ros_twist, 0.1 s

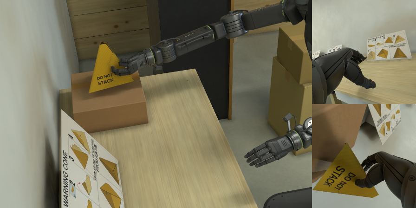R 783 -323 215, 87 -49 -6, 48 87 -10, 35, tips 13 13 105, 21 62 105, 5 58 106, -8 36 47, -19 36 43. L 409 191 125, 74 -19 -65, -63 -55 -55, 70, tips 12 2 104, 18 -80 105, 3 -81 105, -11 -81 102, -23 -81 89. Base. Camera 812 1213 1144, -9 -80 -59, -98 16 -8

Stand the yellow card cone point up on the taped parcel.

right_twist: {linear: {x: 0.041, y: -0.004, z: -0.060}, angular: {x: 0.00, y: 0.01, z: -0.08}}
right_gripper: {position: 0.020}
right_thumb: {thumb_x: 0.000, thumb_y: 0.000, thumb_z: 0.000}
right_index: {index_x: 0.000, index_y: 0.000, index_z: 0.000}
right_middle: {middle_x: 0.000, middle_y: 0.000, middle_z: 0.000}
right_ring: {ring_x: 0.000, ring_y: 0.000, ring_z: 0.000}
right_little: {little_x: 0.000, little_y: 0.000, little_z: 0.000}
left_twist: {linear: {x: 0.000, y: 0.000, z: 0.000}, angular: {x: 0.00, y: 0.00, z: 0.00}}
left_gripper: {position: 0.070}
left_thumb: {thumb_x: 0.000, thumb_y: 0.000, thumb_z: 0.000}
left_index: {index_x: 0.000, index_y: 0.000, index_z: 0.000}
left_middle: {middle_x: 0.000, middle_y: 0.000, middle_z: 0.000}
left_ring: {ring_x: 0.000, ring_y: 0.000, ring_z: 0.000}
left_little: {little_x: 0.000, little_y: 0.000, little_z: 0.000}
cmd_vel: {linear: {x: 0.000, y: 0.000}, angular: {z: 0.00}}
